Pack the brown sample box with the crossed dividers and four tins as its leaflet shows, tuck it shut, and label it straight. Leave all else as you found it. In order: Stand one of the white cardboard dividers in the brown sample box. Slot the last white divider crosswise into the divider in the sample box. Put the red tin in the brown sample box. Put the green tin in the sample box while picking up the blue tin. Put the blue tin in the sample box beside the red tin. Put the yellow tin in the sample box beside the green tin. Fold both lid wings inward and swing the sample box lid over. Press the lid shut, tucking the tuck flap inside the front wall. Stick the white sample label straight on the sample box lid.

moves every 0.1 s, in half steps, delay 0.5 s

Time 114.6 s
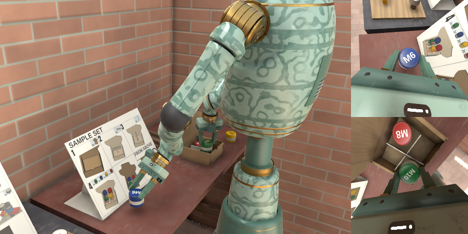C522 R538676601496599514597500526053e578583642 L464678504441567455439500580053e500592476

R504510488
R506512475
R506516481
R504520492
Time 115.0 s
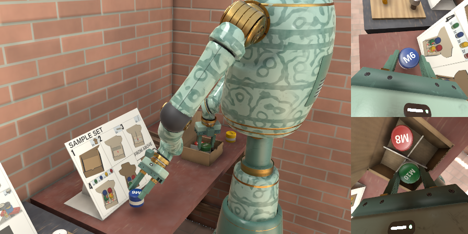C522 R537682606496599514597500526053e579584641 L464678504441567455439500580053e500592476

R502520499
R500516500
hold
hold
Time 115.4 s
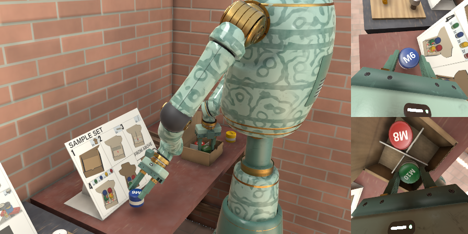C522 R537685604496599514597500526053e578586639 L464678504441567455439500579053e500592476

R502500499
hold
R502502499500500500514 L503498501
R502502499500500500504 L512494511499498503500
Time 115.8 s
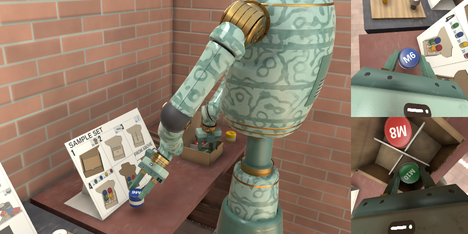C522 R538689603496599514597500526053e578588636 L464678504441567455439500580053e500592476

R503502501 L527488522499494503500
L547480543499488503500
R501498502 L565472558498482505500
R501486502 L577470568498478505500
R500468500 L581468573499478503500
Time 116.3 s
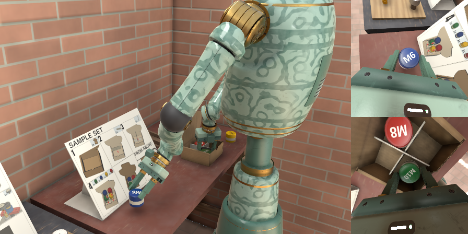C522 R538689603496599514596500526059e578588636 L464678504441567455439500580053e500592476

R498444501 L583468573500478500500e561528564
R496428501 L579472568499478498500
R491428499499498498500 L565476558501482496500
R486436496497498499500 L549482542501486496500
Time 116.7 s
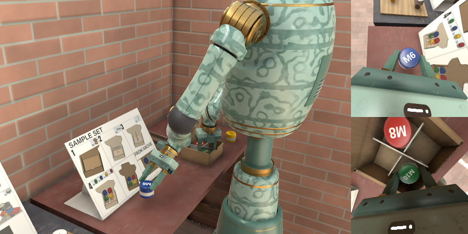C522 R538689603497599514596500526057e578588636 L473675512443565450433499574053e505596481

R478434493497498499500e480468522 L527490522
R469424492497498497509 L512496509
R461410491497496497500
R456400488496496499527
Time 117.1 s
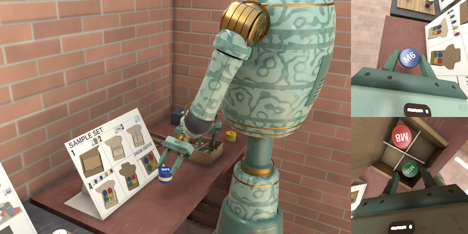C522 R537677604496599514596500526057e579584642 L492668529454565440421499561053e518602494

R448400484496496499500
R439404483497496499500
R428414481499494498500
R416424479499494498500
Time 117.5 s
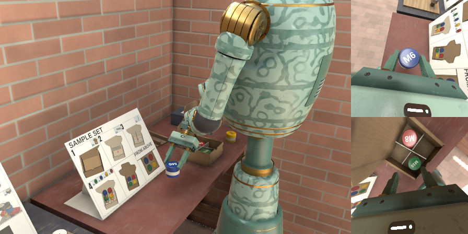C522 R533664603497599512596500528058e576577647 L497666534457566439418500558053e525603500

R407444476497494499500
R400460474497494497500
R395480473497494497500
R393492472495492498500
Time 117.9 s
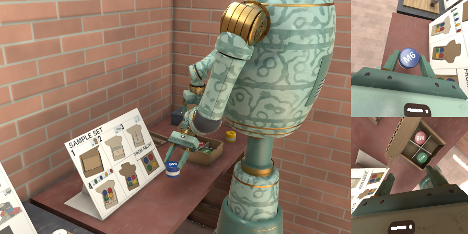C522 R521641600497600509595500531085e568568649 L497666534457566439418500558053e525603500

R398500474494492500500
R407502478494492502500
R435502485
R461502491499496503500
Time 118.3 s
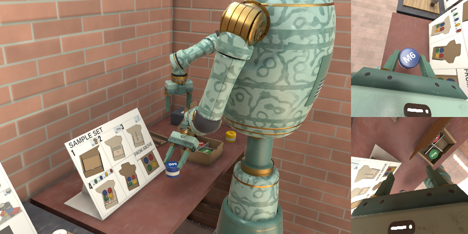C522 R501631595499600508593498535085e554561642 L497666534457566439418500558053e525603500

R482500496
hold
L501498502
hold
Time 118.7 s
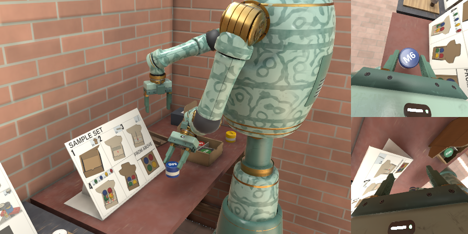C522 R480631589500600504591498541085e542560626 L497666534457566439418500558053e525603500

hold
hold
R500500500
hold
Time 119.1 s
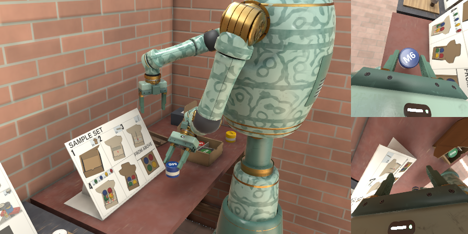C522 R477631588499600503591499542085e539560620 L497666534457566439418500558053e525603500

R500500500
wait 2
B500500499
B501499493
B501496483
B502492470
B503488458
B503485447
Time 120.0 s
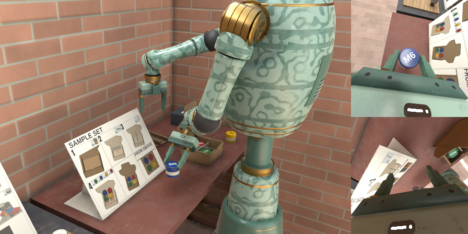C522 R477631589499600503591500542085e539560620 L497666534457566439418500558053e525603500

B503482438
B504481430
B504479425
B504478422
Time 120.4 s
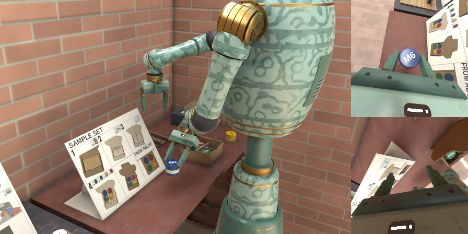C522 R479631595499600504593499537085e544560624 L497666539454566441421500562053e524603504

B504478421
R503498500 B504479422
B504479424
B504480430
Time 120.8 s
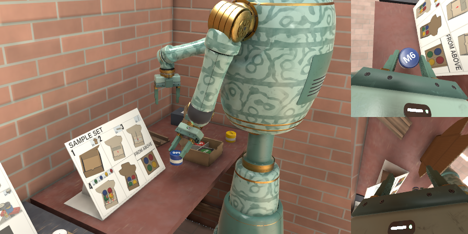C522 R494631619500600504598500521085e562560636 L502666561444566450433500574053e521603522

B504483439
B504485447
B503488458
L499500497501500498500 B502492470
